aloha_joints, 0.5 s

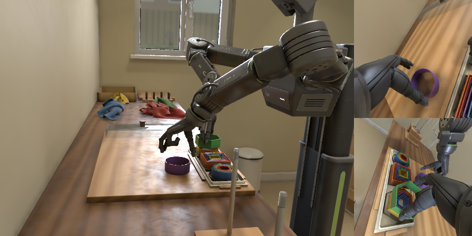R joints 102 27 -117 128 51 -42 60, 378 32 93, 0 0 -100, 49 87 0, 76, tips 13 -4 105, 20 85 106, 5 84 105, -9 36 47, -18 35 43. L joints 110 48 -131 117 54 -35 60, 503 149 81, 0 0 -100, -87 49 0, 81, tips 12 10 103, 20 -89 104, 5 -89 105, -8 -34 55, -18 -33 50. Torso joints 730. Base. Camera 653 1009 388, -16 -96 -22, -99 15 4
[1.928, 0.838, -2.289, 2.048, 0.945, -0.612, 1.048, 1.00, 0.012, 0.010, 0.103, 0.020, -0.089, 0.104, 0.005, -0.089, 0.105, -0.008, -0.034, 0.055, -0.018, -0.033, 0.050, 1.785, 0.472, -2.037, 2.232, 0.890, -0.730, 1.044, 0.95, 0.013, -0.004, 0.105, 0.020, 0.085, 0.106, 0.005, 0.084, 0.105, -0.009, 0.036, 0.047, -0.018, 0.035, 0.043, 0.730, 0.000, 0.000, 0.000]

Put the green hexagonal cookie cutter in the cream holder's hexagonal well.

[1.923, 0.835, -2.285, 2.050, 0.938, -0.617, 1.056, 1.00, 0.012, 0.010, 0.103, 0.020, -0.089, 0.105, 0.005, -0.090, 0.105, -0.008, -0.034, 0.055, -0.018, -0.033, 0.050, 1.784, 0.477, -2.039, 2.237, 0.885, -0.731, 1.044, 0.76, 0.013, 0.007, 0.106, 0.019, 0.079, 0.107, 0.006, 0.080, 0.106, -0.009, 0.036, 0.046, -0.018, 0.035, 0.043, 0.730, 0.000, 0.000, 0.000]
